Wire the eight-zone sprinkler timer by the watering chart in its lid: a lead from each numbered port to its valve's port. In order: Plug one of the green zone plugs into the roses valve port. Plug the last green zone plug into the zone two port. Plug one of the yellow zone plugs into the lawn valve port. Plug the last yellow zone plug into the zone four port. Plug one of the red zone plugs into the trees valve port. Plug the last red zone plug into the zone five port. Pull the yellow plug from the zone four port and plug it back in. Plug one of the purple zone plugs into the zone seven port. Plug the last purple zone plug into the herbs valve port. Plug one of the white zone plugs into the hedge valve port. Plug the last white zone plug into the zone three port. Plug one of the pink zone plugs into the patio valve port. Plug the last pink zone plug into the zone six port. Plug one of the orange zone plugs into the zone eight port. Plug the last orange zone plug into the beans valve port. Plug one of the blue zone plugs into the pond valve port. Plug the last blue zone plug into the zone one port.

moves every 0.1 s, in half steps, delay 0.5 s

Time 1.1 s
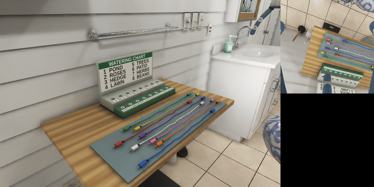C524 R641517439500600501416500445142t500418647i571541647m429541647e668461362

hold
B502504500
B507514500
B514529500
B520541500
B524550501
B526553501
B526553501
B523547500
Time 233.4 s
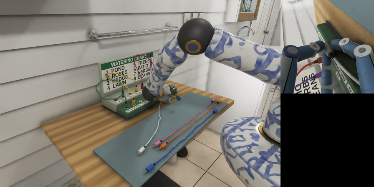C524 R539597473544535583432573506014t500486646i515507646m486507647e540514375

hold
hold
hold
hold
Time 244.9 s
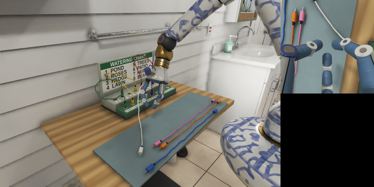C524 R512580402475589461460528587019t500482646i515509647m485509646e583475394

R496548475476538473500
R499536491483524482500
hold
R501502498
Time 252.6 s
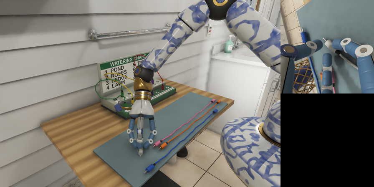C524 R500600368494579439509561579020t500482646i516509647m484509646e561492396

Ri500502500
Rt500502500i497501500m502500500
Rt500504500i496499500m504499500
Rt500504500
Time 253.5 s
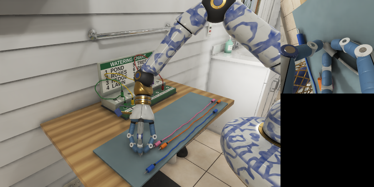C524 R501602367493579439509561579016t500484646i515507646m485507646e560494397

R500496500
R500470500
R501442504m506498498
R504434527504506506500
R508444551509514511500
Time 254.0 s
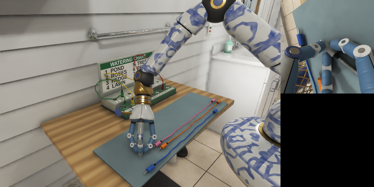C524 R501602367493579439509561579013t500488647i514507646m486507646e560494396

R514464577513522519500t500501500i493499498
R518482591515526524500
R519494599515528524500m507499497e562474528
R518496601514528526500i493499497
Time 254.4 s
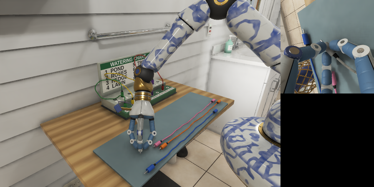C524 R501597367493579439509561579010t500490645i513505646m487506646e563490395

R516498603514528528500
R516498601511528529500m506499497
R516498601509528529500
R518498601509528530500
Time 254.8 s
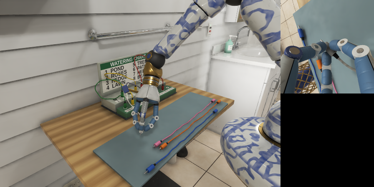C524 R502588382475582448513556582009t500490646i512506646m487506646e574481396

R519498599506526532500
R516502596506524532500
R504516582504520525500i493500497
R495530559503512516500
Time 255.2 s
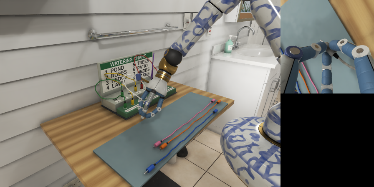C524 R506588406447577465520551584009t500490646i512506647m487506646e590479406

R492524531501506509500t500500499
Rm507499498
Rt500499500
Rt500501500i495498498m506498498
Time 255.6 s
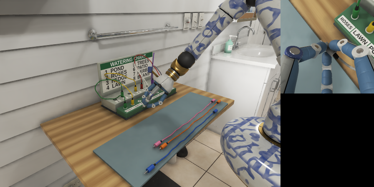C524 R508587425429567478524552582009t500490646i512506646m487507646e601484417

hold
hold
hold
hold
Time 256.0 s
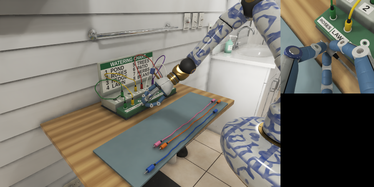C524 R507592433423561484524553581009t500490645i512506646m487507646e606492425

hold
hold
hold
hold
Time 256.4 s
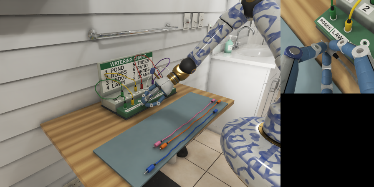C524 R507592433423561484525553581009t500491645i512505646m487506647e606492425

R494506504497500503500
R488514511494498504500
R485518514494498506500
R485518512494498504500
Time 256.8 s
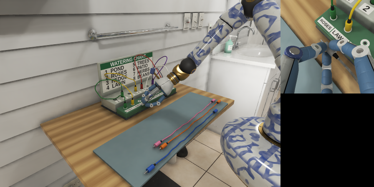C524 R507592433423561484525553581009t500491645i512505646m487506647e606491425

R490512509497498503500
R494510506i494499497
R497506503
R497506503
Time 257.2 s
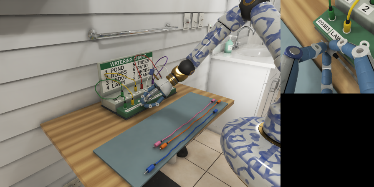C524 R506593435422559481523555580009t500491645i512505646m487506646e605494427

Ri495499498
R497502501499500502500i496500499m505499498
R497504503491492508500i499500500m502500500
R497506508485484514500t500499500i500501500m500501500
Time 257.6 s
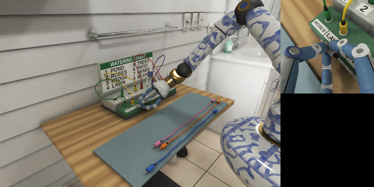C524 R504596436421557479521557579009t500491645i512505646m487506647e603498430

R499508510482480517500i501501500m499502500
R499508510482480517500t500498500i502502500m498502500
R497510508481480519500m499502500
R498510506483482519500i501501500
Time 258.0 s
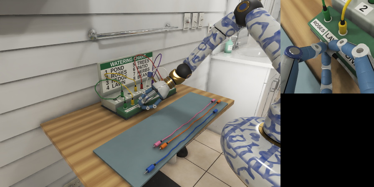C524 R503597436420556478520558579009t500490645i512505646m487505646e603499431

R501506504489488513500t500501499
Rm501500500
Rt500503498i499500500
Rt500504498
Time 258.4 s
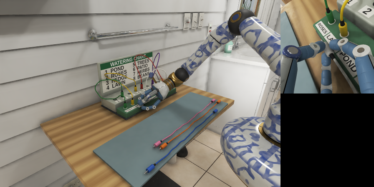C524 R503597437419543461502569572014t500487646i514505646m484507647e601508435

hold
Rt500504498
Rt500505498
hold
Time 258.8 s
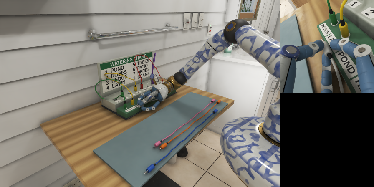C524 R503598438419534452491574567016t500485646i514506646m484507647e600517439

Rt500505498
Rt500498501i496500501m505499500
hold
Rt500498501i495499500m505498500
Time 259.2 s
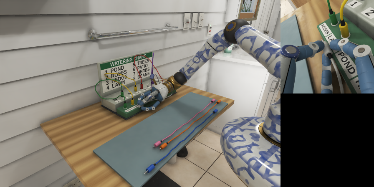C524 R503598438419534452491574567014t500486645i514506646m485507647e600517439

Ri498499499m502499499
Rt500505498i494497496m506497496
Rt500509496i489494493m512494493
Rt500512495i486493492m514493492
Rt500511495i487493493
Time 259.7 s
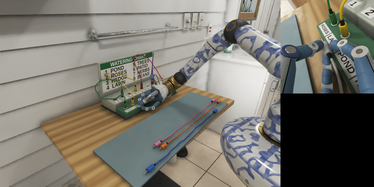C524 R503598438419534452491574567013t500484647i511506647m487507647e600517439

R503496499t500507497i492496496m509496495
R509484492m509495495
R513464487505500498500i492495495
R516440484513502492500
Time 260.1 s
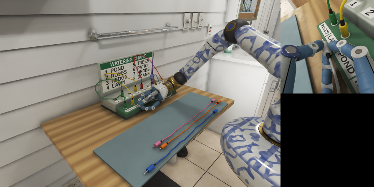C524 R503598438419534452491574567010t500485646i510505646m488506646e600517439

R517418487524502485500
R517400489535504478500
R513390492543504474500t500509496i490494494m511494494
R511388491543502472500t500510495i488493493m512493493
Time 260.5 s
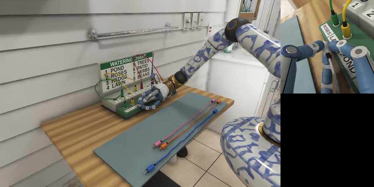C524 R504596437419534453492573567010t500486646i510505646m489506646e601515438

R511388493544502471500m513493493
R511388493544502471500
R508388494544500471500
R505392498544500471500
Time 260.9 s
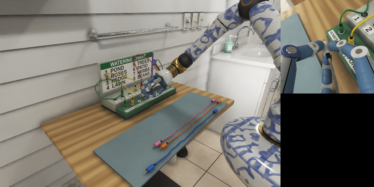C524 R508579435423552464502559581010t500486646i510505646m489506646e604494427

R498400506542500470500
R486414516542500470500
R473432531543500468500
R457450546543502468500
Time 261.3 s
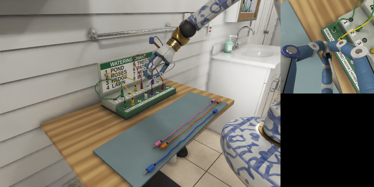C524 R510556434435575485512529595009t500486646i510505646m489506646e603470398

R443468561543502468500
R429488573543500466500
R428514575539500467500
R435548567530500468500
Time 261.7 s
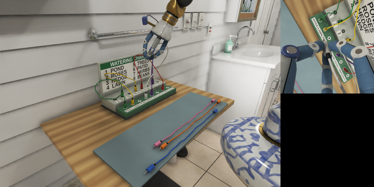C524 R510537436452587510515496599009t500486646i510505646m489506646e602464380

R453578552519500470500
R473602529504500476500t500510495m512492493
R488614511493500483500
R499616504490500486500t500509495i491494495m510493494
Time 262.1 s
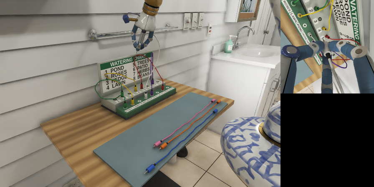C524 R498531449473589537511465593009t500486646i510505646m489506646e589469385

R499614504489500488500
R494608504489500490500
R488596511490500492500
R478576522
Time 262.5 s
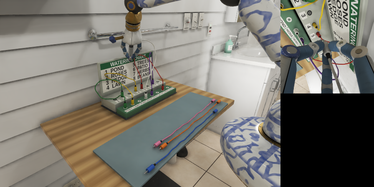C524 R490547458490589544503456590009t500486646i510505646m489506646e570482392

R477552524499500497500t500508497i488495494m512494494
R487524514
Rt500509496i487494493m513494493
Rt500510495m513493492
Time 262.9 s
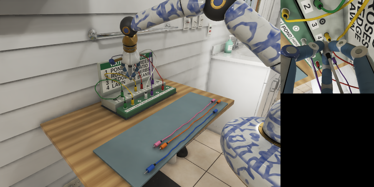C524 R490570459498593537500463593009t500486646i510505646m489505646e562493398

hold
hold
hold
R501508503496500499500
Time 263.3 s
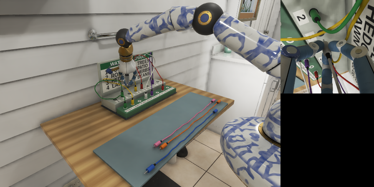C524 R486579462500593536499464593009t500485646i510505646m489506646e556503402

R501516504492500497500
R500520506492500497500
R500520506492500497500
R501520504491500497500
R500520506491500497500
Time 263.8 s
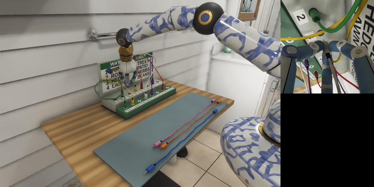C524 R486579462500593536499464593009t500486646i510505646m489506646e556504402

R501516504
R500512500
R500510500
R500512500
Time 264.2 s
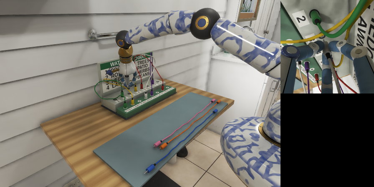C524 R486583463502595531498469595009t500486646i510505646m489506646e555508404

hold
hold
Ri486493492m514493492
hold
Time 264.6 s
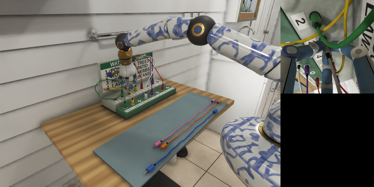C524 R486587464503596527498473596009t500486646i510505646m489506646e553513406

R500502500t500512494i483491490m517491490
R500508500t500520489i475486482m525486482
R500516500t500522487i472484478m528484478
R500522500
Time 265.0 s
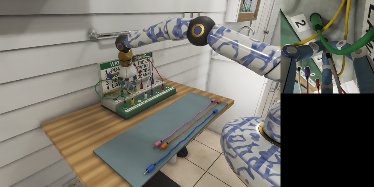C524 R486588464503596527498473596009t500486646i510505646m489506646e553513406

R500522500t500522487i472484478m528484478
R500526500
R500528500
hold
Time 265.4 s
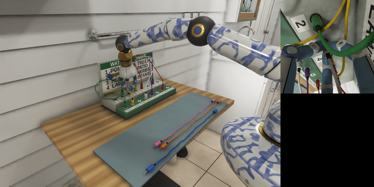C524 R486589464503596527498473596008t500487646i509505646m489506646e553513406

R499524502
hold
hold
R499512502
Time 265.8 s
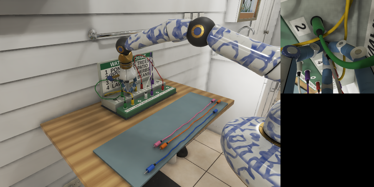C524 R486591464502596528498472596007t500488645i509506646m490506646e553514406

R499500502t500520488
R499498502t500514492i481488486m520488486
Rt500501498i497498496m504498496
Rt500491501i509506501m492505501
Rt500490501i511507501m491506501
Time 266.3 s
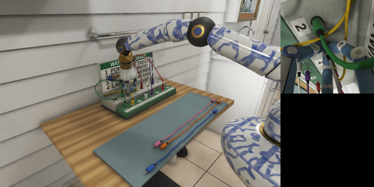C524 R486591464502596528498472596007t500488645i509506646m490506646e553514406

R500498500t500490502i512507502m490507502
Rt500493501i510505501m495503501
Rt500495501i507504501
Rm501499500
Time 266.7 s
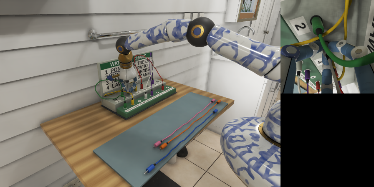C524 R486590464503596527498473596010t500485645i510505645m488506645e553514406

Rt500499500i499499499m504498498
Rt500509497i487492495m513493494
R500494500i486492494m513493494
R500472500t500503499i494497498m503498498
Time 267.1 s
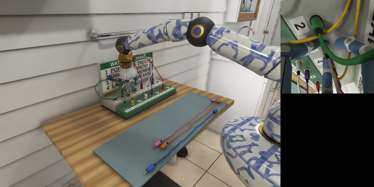C524 R486590464503596527498473596033t500476646i522513647m479512647e553514406

R500452500t500490502i508505503m490506503
R498444499t500486503i514508505m485508504
R499446497i512507503
R501446492m492504501
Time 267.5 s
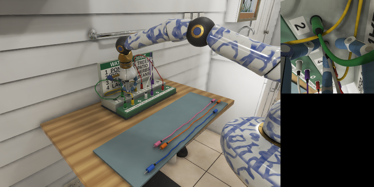C524 R486590464503596527498473596021t500480645i518510645m486508644e553514406

R504444482e511474493
R506442470e515462488
R507444462e515456482
R505444455
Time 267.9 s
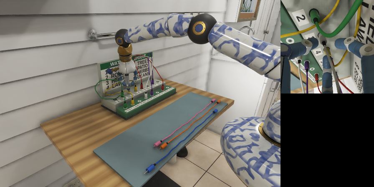C524 R486581464503596527498473596036t500472646i522513646m478513646e554511406

R509448455t500505500i496498500m504498500
R518450453i496497500
R529454451t500501500i499499500m501500500
R543462449t500505498i494496498m506497498
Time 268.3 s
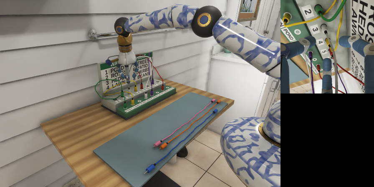C524 R487569459503596527498473596046t500469647i527516647m473515646e556505404

R553470450t500501500i499499500m501499500
R559474452
R550480460i501501501
R529488478
